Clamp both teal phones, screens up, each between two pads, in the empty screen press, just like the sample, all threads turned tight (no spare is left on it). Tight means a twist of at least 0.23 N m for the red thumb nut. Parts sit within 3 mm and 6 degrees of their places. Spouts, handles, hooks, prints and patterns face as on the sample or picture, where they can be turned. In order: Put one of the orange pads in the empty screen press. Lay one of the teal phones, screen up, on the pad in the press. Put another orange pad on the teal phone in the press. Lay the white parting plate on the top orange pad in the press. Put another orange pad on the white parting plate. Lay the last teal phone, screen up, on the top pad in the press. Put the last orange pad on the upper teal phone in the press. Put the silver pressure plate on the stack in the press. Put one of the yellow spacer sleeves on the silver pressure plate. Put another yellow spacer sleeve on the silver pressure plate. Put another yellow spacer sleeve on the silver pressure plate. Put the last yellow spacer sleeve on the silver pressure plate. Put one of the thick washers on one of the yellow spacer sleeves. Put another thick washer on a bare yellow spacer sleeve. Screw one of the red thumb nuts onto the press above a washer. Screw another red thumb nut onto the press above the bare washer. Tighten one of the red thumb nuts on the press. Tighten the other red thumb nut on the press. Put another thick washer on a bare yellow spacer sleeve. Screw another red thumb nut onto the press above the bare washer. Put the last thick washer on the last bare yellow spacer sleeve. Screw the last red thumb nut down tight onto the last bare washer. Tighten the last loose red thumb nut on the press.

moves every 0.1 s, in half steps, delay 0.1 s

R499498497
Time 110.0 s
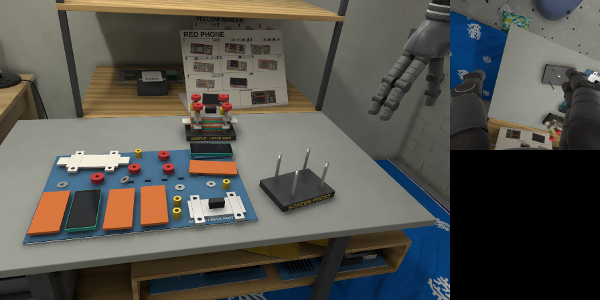C531 R608563420500600499413500451152t500408677i515590678m485590678e711451397

B504502502
B513506508
B525512516
B535517522
B542521526
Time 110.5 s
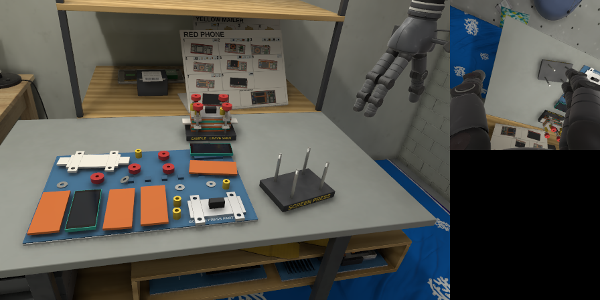C531 R597563424500600499414499449152t500408677i515590678m485590678e702451403

B544522528
B541521527
B534517523
B525512516
B512506508
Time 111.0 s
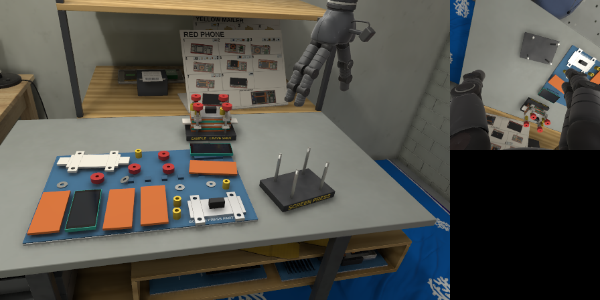C531 R560564434501600499419500441152t500408677i515590678m485590678e668451423

hold
hold
hold
hold
R484504500500502500500t500503500i500497500m500497500
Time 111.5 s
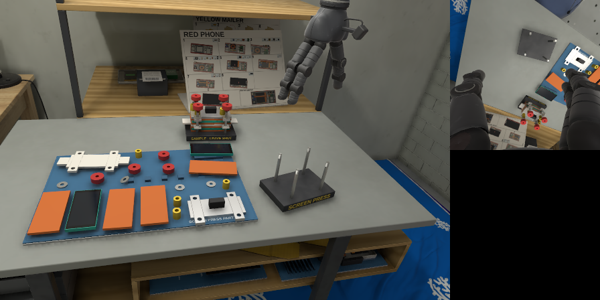C531 R558563435500600499420500440152t500408677i515590678m485590678e663451426

R475510500500506500500t500511500i500489500m500489500
R456522501500512500500t500508503i500494502m500494502
R436532503500518500500t500501499i500499499m500499499
R418540507502526501500t500501499i500498499m500497499
R408546508502532501500t500501498i500498499m500498499e407514528
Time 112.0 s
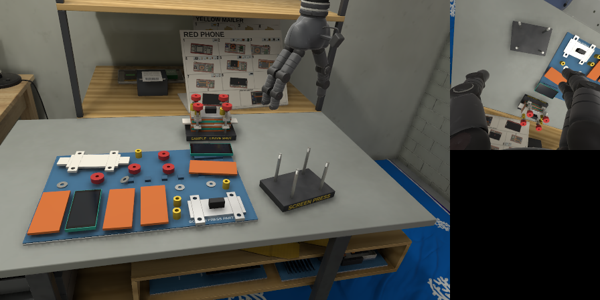C531 R547569436501600499414500449145t500416678i515583679m485583679e653452430

R408548508502536501500t500503499i500497499m500497499e404516524
R408546508502538501500t500511503i500491502m500492502
R408548508501538503500t500501500i500499500m500499500
R408548508501536503500
R415548508501532503500e415536517
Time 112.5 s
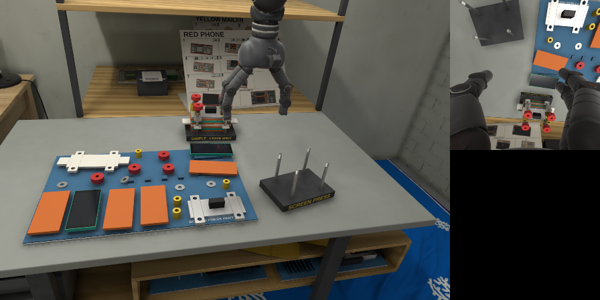C531 R523583439501600499402501480133t500422678i515577679m485577679e627456436

R425548507503528502500
R442542505503520502500
R458536502501514503500
R474524502501508503500m500501500
R486512501502506501500
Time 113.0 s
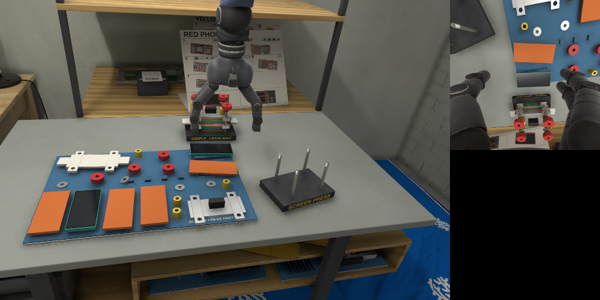C531 R507595441501600499400501500138t500419677i515579678m485579678e608465439

R494504499
R497500496
hold
hold
hold
R499498497
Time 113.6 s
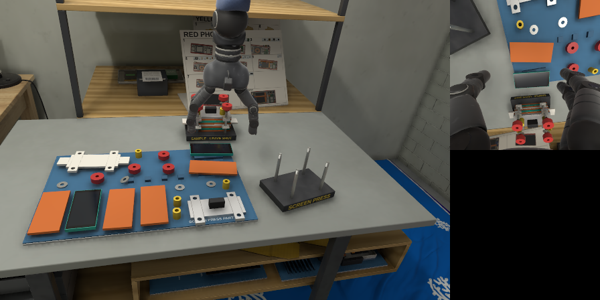C531 R506596441500600500400500501138t500419677i515579678m485580678e606466440

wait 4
R499496497
R498494495
hold
hold
hold
R496506491
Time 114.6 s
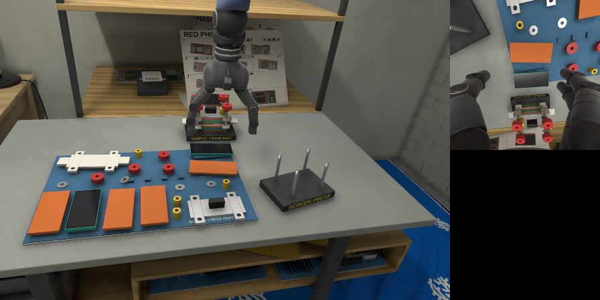C531 R506596441500600500400500501138t500419677i515579678m485580678e606466440

R494520483500498500500
R488540473500496500500e476522505
R483554465500494500500e467530507
R482558462500494500500e468532508
R486550467500494500500
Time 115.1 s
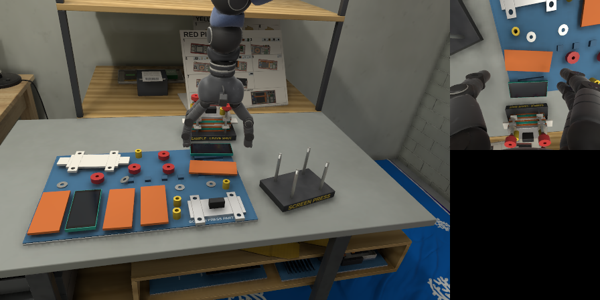C531 R503605435501600500400501498138t500419677i515579678m485580678e601470440

R490532476
R494516485
R497504494
hold
R499498497
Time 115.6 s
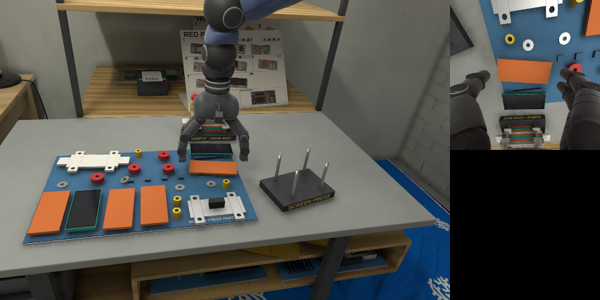C531 R501612431501600500400501496138t500419677i515579678m485580678e596474441

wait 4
R501510498
R503522499
R502530501
R500528500
R499522497
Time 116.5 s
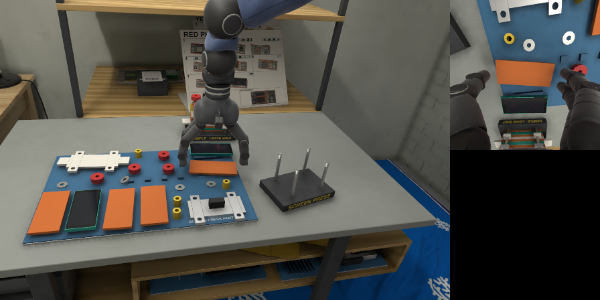C531 R501616432501600500400501496138t500419677i515579678m485580678e596477442

R499514497
R499506497
hold
hold
hold
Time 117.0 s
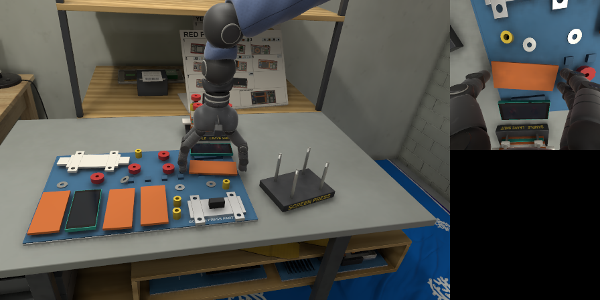C531 R501620432501600500400501496138t500419677i515579678m485580678e595480443

Rt500505500i500496500m500496500
hold
Rt500504500i500496500m500496500
Rt500502500i500496500m500496500
Rt500502500i500496500m500496500
Rt500502500i500496500m500496500
Rt500498500i500501500m500496500
Rt500500501i500499500m500499500
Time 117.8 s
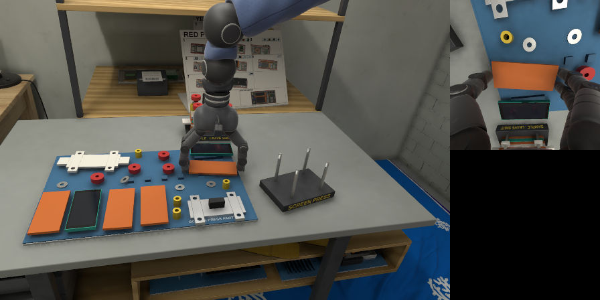C531 R501620432501600500400501496126t500424677i515572678m485573678e595480443

Rt500506501i500496500m500497500
Rt500512502i500492501m500494501
Rt500514501i500491501m500492501
Rm500491501
Rt500514501i500489501m500489501
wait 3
R499492497e501492498
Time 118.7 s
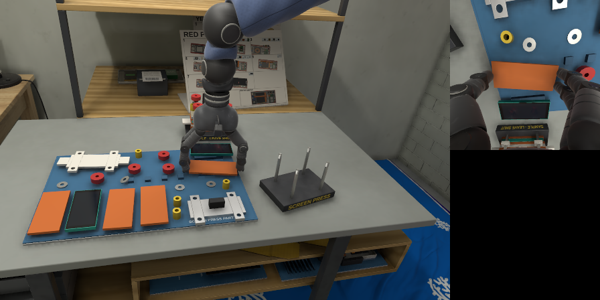C531 R501620432501600500400501496123t500426677i515571678m485571678e595480443

R499482497e504488497
R499460497e509480496
R502440497e515472494
R502414497500498500500e522454489
R503396495500496500500e527444485
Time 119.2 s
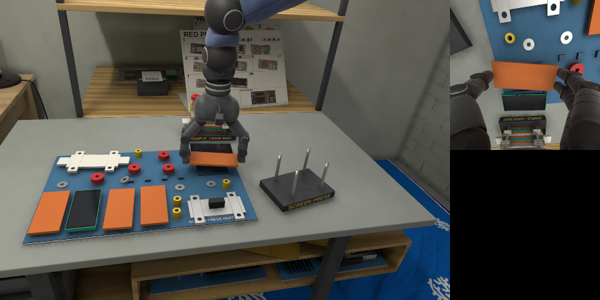C531 R501611432500600500400500496123t500426677i515571678m485571678e596475441

R518390492500492500500e539438483
R537400486500486500500
R565422479501482498500
R586448473501480498500
R600472469499480497500e593484497
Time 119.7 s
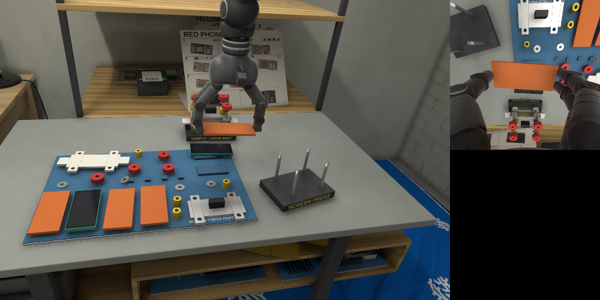C531 R511588429500600501401500485123t500426677i515571678m485571678e610460437

R605490467498478499500e596494496
R605500467498478499500e596502496
R605506467499478497500e595512498
R600508469499480497500e592516496
R593510469499484497500e587520496
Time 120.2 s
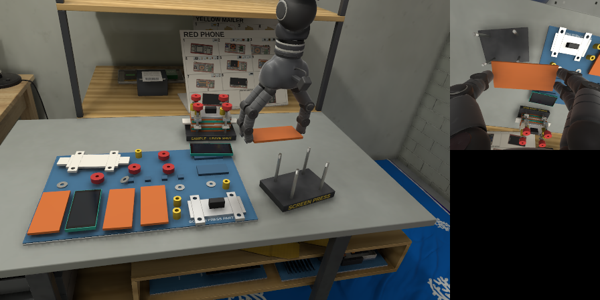C531 R539586421500600500406500466123t500426677i515571678m485571678e636458436

R579508473499488497500e572518494
R561506481501490498500e558514494
R539504487
R524504490
R510500494
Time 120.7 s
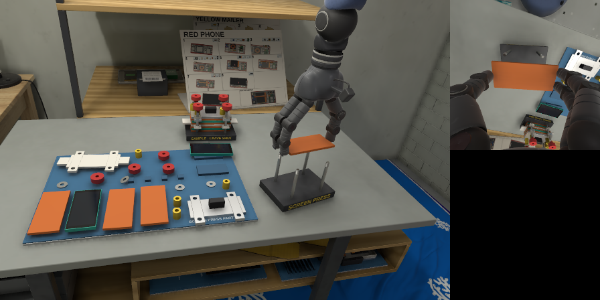C531 R556589416500600501410500457123t500426677i515571678m485571678e653461434

hold
hold
hold
R499498497500498500500
hold
hold
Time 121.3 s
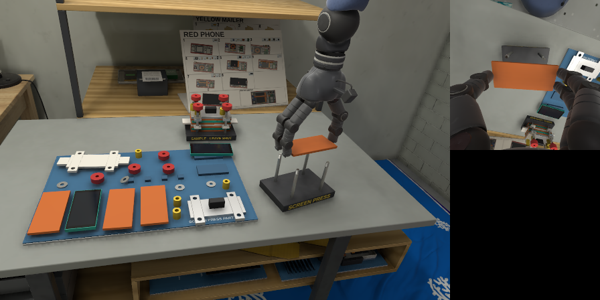C531 R556589416500600500410500457123t500426677i515571678m485571678e654462434

hold
R499510497
R498526499
R497544501500498500500
R496554500e495562525
R498562499500498500500e496570528
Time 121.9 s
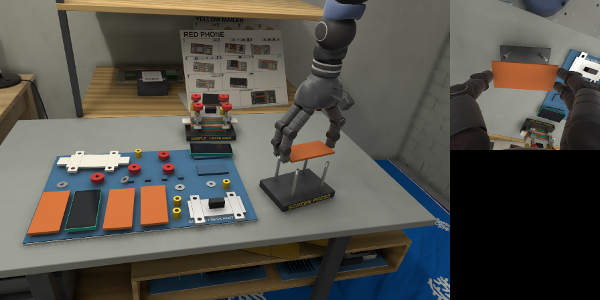C531 R556594416500600500410500456123t500426677i515571678m485571678e653465436

R500564500e495556522
R499560497
R500556496
R500548496e501552514
R499536497e511556513
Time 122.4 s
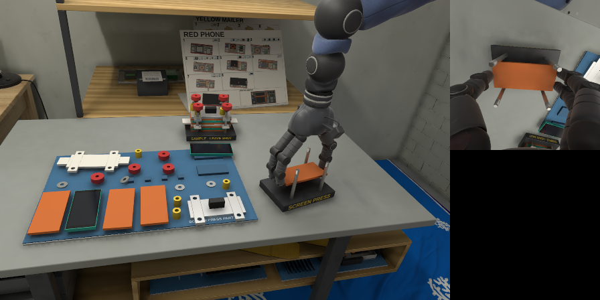C531 R556611416501600500410500456123t500426677i515571678m485571678e649478442

R501522498e510544508
R501512498
hold
hold
R499498497
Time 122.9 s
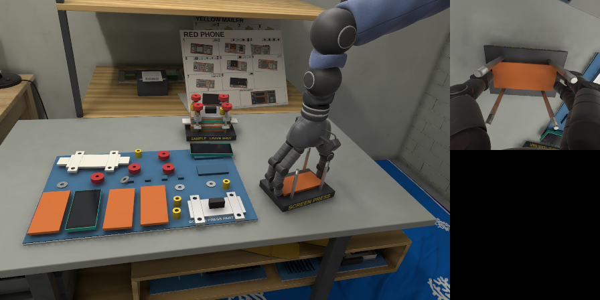C531 R556618416500600500410500456122t500426677i515571678m485571678e649486444

hold
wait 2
R499498497t500507501i500495501m500495501
Rt500499500i500499500m500500501
Rt500499500i500502500m500502500
Rt500498500i500503500m500503500
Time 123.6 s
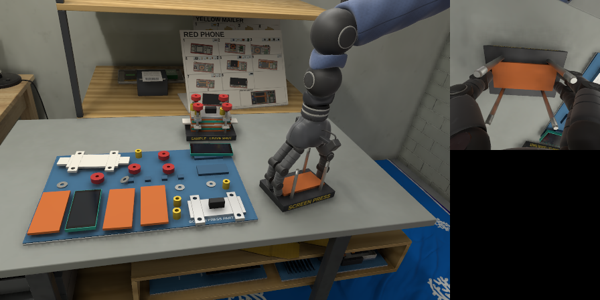C531 R556618416500600500410500455125t500424677i515571678m485571678e650486444

Rt500496500i500505500m500504500
Rt500496500i500505500m500506500
Rt500498500i500504500
hold
hold
hold
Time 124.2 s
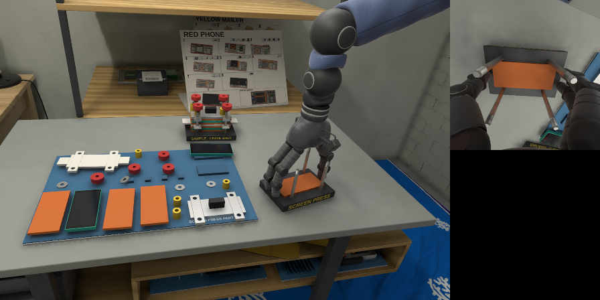C531 R556618416500600500410500456135t500420677i515578678m485578678e649486444

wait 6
R499484497
R499466497
R499438497
R499414497e523458483
R496396500e523446479
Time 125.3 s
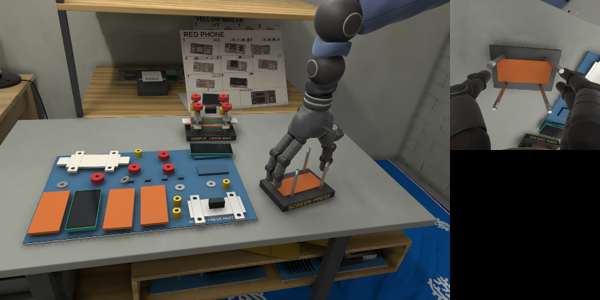C531 R556609416500600500410500456135t500420677i515578678m485578678e651483442

R486394504e516446479
R463412521501502498500e488456489
R434436541500506500500e455466498
R413468554498510499500e429480508
R405488559498512499500e418492512
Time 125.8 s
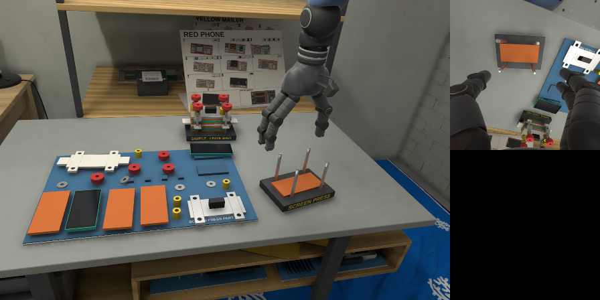C531 R546588423500600500409500458135t500420677i515578678m485578678e650470439

R405498559501514498500e415500512
R407502560502516501500e416506511
R408512559503518502500e418512512
R413528557503518502500e416522511
R417546554502518501500e418534512
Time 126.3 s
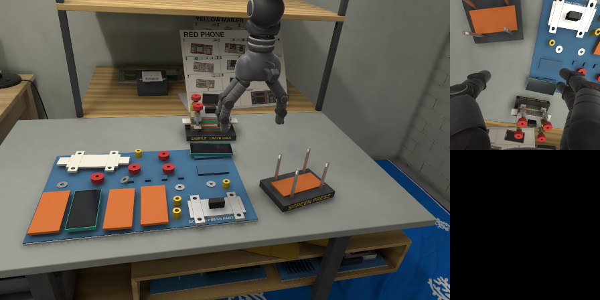C531 R522589439501600499404501471135t500420677i515578678m485578678e627469441

R422560550502516501500e420544513
R432568544503514502500e427550512
R440570538503512502500e437552511
R454562529503510504500e452548508
R465548522501508503500
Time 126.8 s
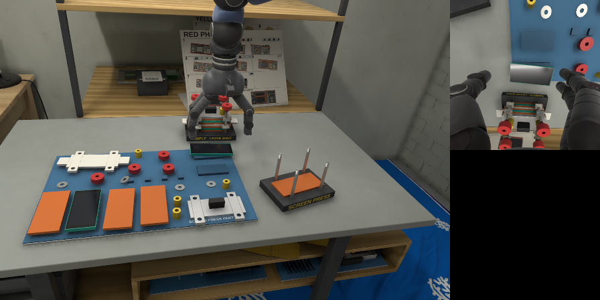C531 R503606452501600499401501484135t500420677i515578678m485578678e605479444

R479532513
R485516506502502501500
R493508501
hold
hold
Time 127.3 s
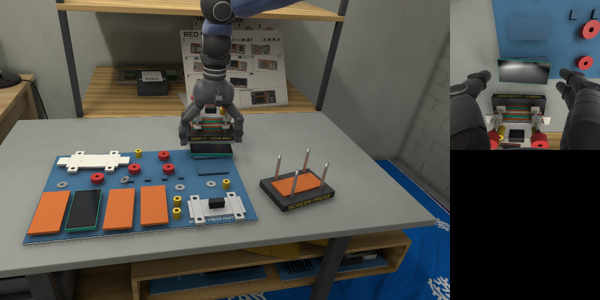C531 R499613454501600499401500487135t500420677i515578678m485578678e599484444

R501496498502500501500
hold
hold
R499498497
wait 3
R501508498
R501520498
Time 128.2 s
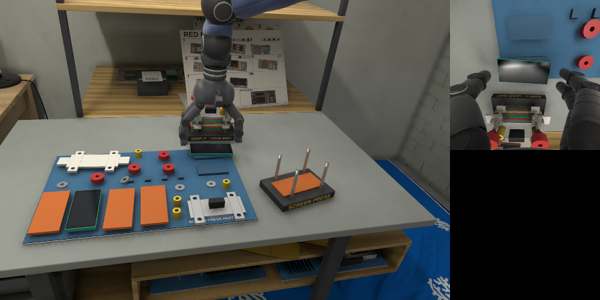C531 R499613455500600500401500487135t500420677i515578678m485578678e599484444

R501530498
R499528497500502500500
R499522497
R499514497
hold
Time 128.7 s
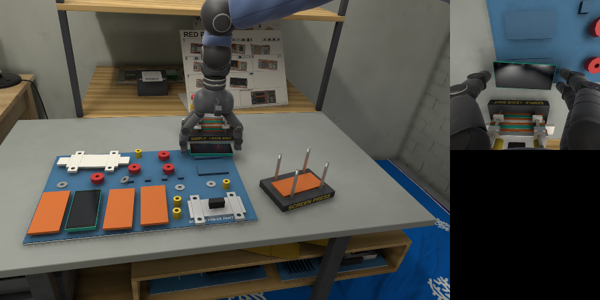C531 R499619455500600500401500488135t500420677i515578678m485578678e598489445

R501500498
hold
hold
Rt500507500i500496500m500497500
Rt500508500i500495500m500496500
Rt500506500i500495500m500496500
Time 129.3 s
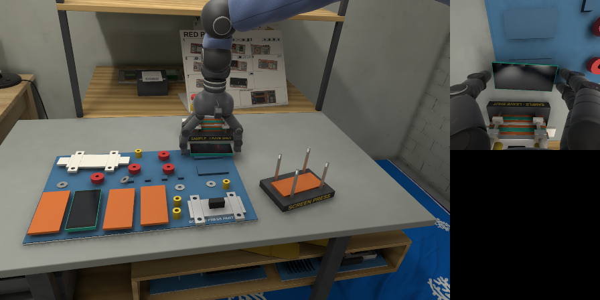C531 R499621455500600500401500488133t500422677i515577678m485577678e598490445

Rt500502500i500495500m500496500
Ri500495500m500496500
Rt500497500i500499500m500496500
Rt500497500i500501500m500496500
Rm500495500
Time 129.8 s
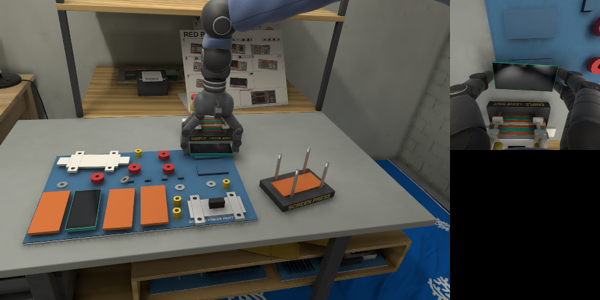C531 R499621455500600500401500488123t500426676i515571678m485571678e598490445

Rm500495500
Rt500505500i500497500m500499500
Rt500511501i500493501m500496501
Rt500515501i500490501m500492501
Ri500490501m500489501
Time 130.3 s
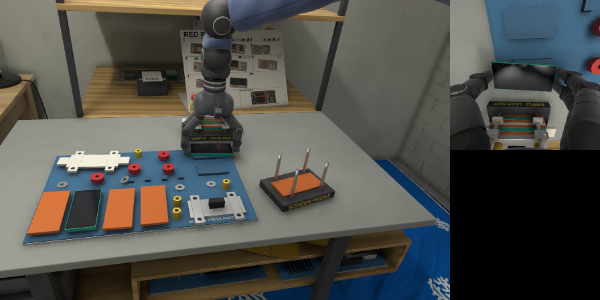C531 R499621455500600500401500488121t500426676i515570678m485569678e598490445

Rt500513501i500489501m500487501
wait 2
R499490497
R499482497
R499462497e500478496
R500442496
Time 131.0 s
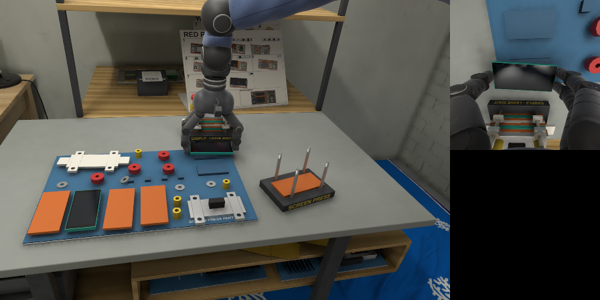C531 R499619455500600500401500488119t500427676i515569678m485569678e598489445

R501414494
R508400490500498500500
R520396484500494500500e527444488
R538406473501490498500e541446488
R560426458501488498500e559458492
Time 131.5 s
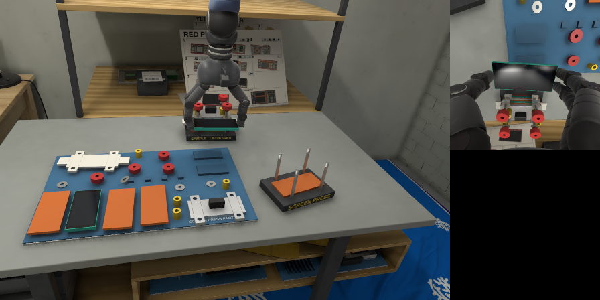C531 R502596453500600500401500485119t500427676i515569678m485569678e604476443

R576448446498486499500e574472495
R586472440498486499500e582486497
R589490440498486499500e581496499
R591498436498484499500e582502497
R590500438499484497500e582506497
